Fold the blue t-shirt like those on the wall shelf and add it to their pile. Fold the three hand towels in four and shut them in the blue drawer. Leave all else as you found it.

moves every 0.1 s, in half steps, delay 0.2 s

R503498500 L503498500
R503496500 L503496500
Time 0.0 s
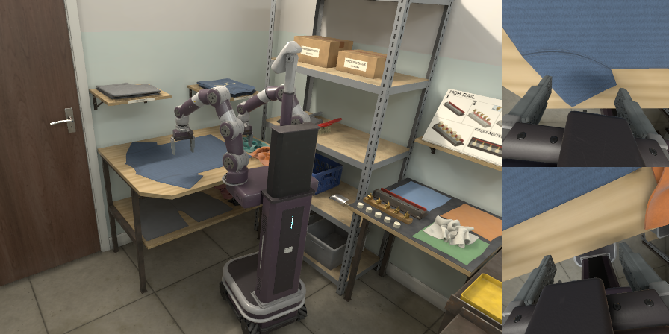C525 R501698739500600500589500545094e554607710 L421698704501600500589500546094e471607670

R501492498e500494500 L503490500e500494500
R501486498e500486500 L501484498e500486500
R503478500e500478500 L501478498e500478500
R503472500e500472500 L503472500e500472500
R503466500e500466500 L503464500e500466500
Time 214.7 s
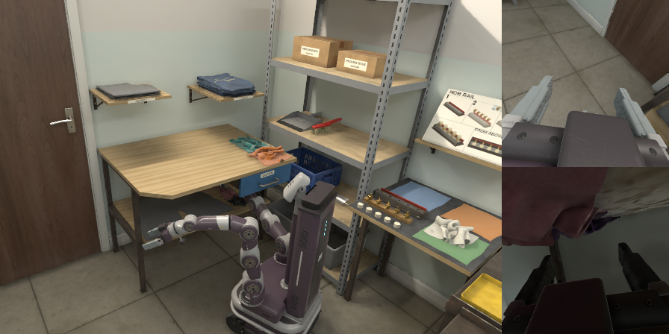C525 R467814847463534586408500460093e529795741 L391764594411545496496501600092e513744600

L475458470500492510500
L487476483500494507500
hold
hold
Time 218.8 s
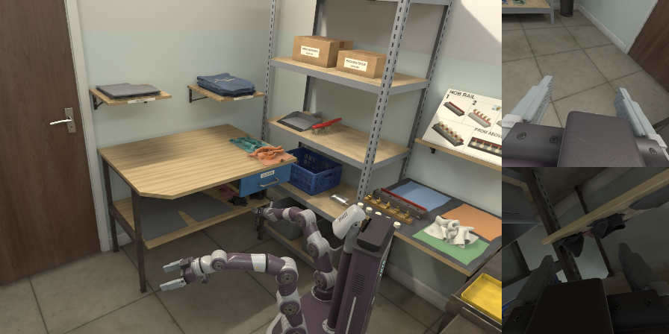C525 R539813750468544584406474478093e594757649 L430755523408537491490500599092e552745532

R553474442475514524500
R552470444475514524500
R544464453477512525500
R533454464481512526500
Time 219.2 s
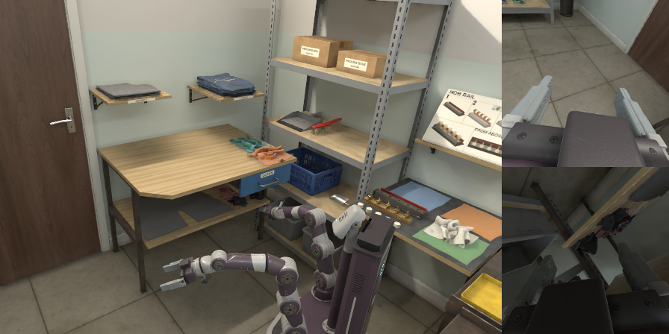C525 R550807738467553578411455493093e604748638 L430755523408537491490500599092e552745532

R522442476485512531500
R516428484487510532500
R511418491490510535500
R509416494490510535500
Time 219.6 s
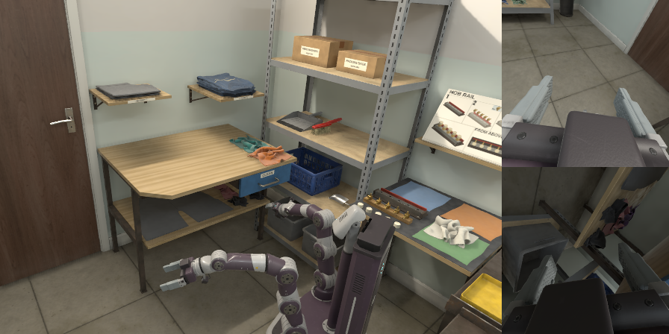C525 R556797731463554575423437507093e611745629 L430755523408537491490500599092e552745532

R511416495490510535500
R511414495493510534500
R511416495493512534500
R512416497492512536500
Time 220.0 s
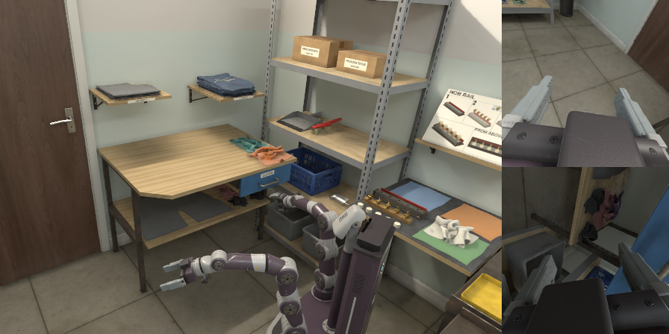C525 R558779730455549574442421517093e615744624 L430755523408537491490500600092e552745532

R512414497492512536500
R512416497493512534500
R510430497495510528500
R507448497495506521500
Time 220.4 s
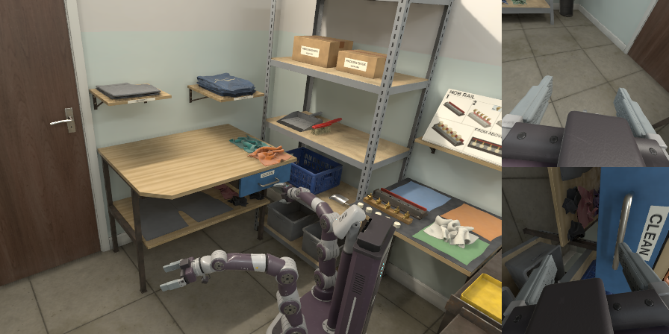C525 R561762729450542576466410527093e617743622 L430755523408537491490500600092e552745532

R506470499496504512500
R503488500
R500496500502500501500
R500498500
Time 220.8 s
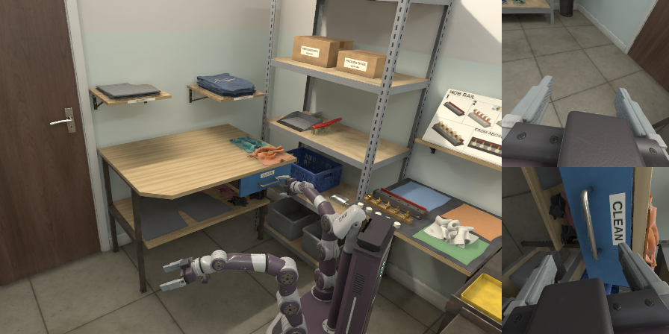C525 R562752729448538577479407531093e617743621 L430755523408537491490500600092e552745532

hold
hold
hold
hold
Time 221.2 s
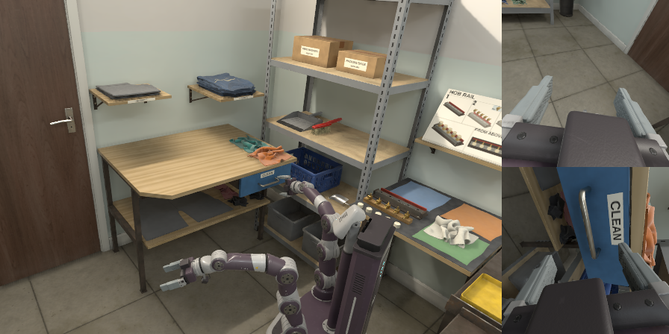C525 R562752729448537577479407531093e617743621 L430755523408537491490500600092e552745532

R503500500
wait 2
R492502511502498501488
R480506525503496502467
R469512537504492505500
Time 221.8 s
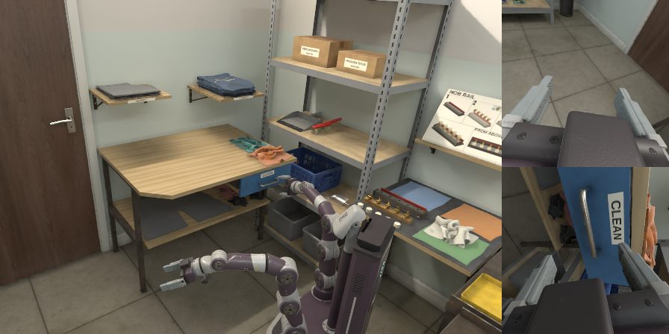C525 R561753730447537577479407530081e617743622 L430755523408537491490500600092e552745532

R463512542505492506488
R463514545507494505500
R465512542507496505495
R468512541
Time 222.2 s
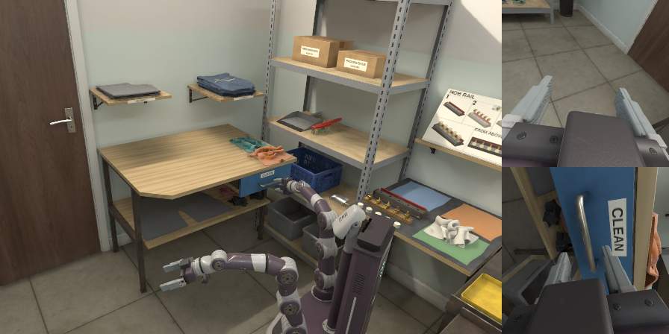C525 R554756738443533575480406526048e613745631 L430755523408537491490500600092e552745532

R472512536502498501500
R477508528
R484504518
R493500510
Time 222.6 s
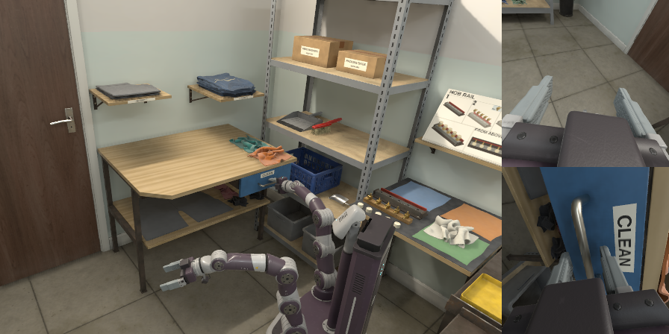C525 R548759746441532574480405525043e609748640 L430755523408537491490500600092e552745532

R498500503502500501497
hold
hold
hold
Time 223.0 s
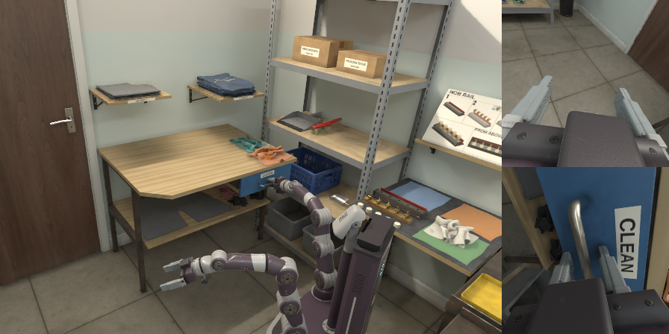C525 R547759747441531575481405524040e608749641 L430755523408537491490500600092e552745532

hold
R501498498500500500495
hold
R501496498500500500495
hold
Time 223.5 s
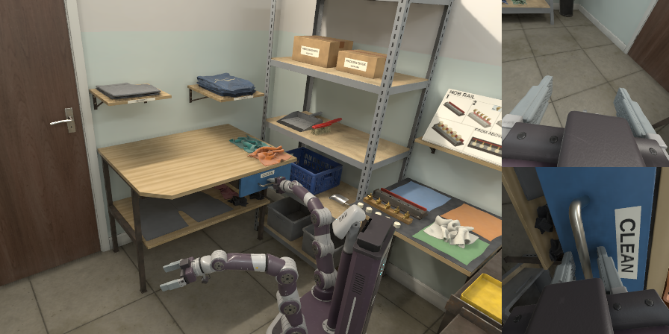C525 R547759747441531575481405524035e608749641 L430755523408537491490500600092e552745532

R503498500500500500495
hold
R501498498500500500495
hold
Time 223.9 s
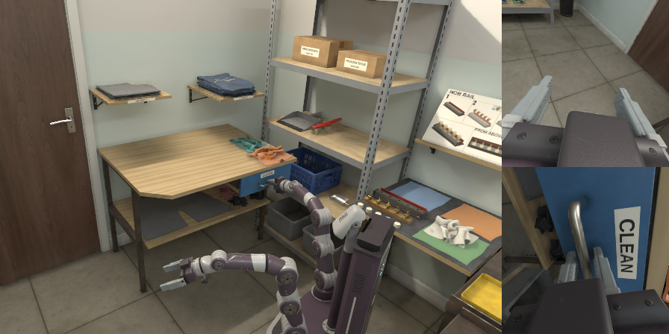C525 R547759747441531574481405524025e608749641 L430755523408537491490500600092e552745532

R501498498500500500495
hold
R502498501500500500495
hold
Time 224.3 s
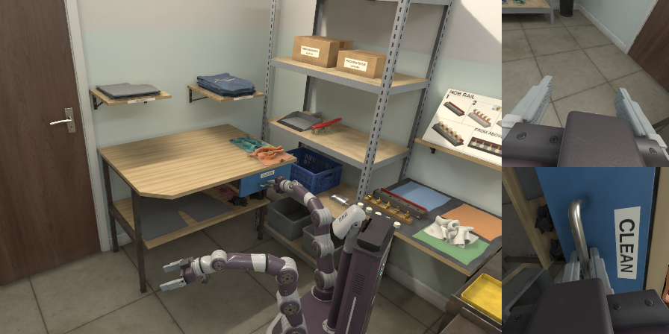C525 R547759747441531574481405524015e608749641 L430755523408537491490500600092e552745532

R502500501500500500496
hold
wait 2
R509500491
R516500482
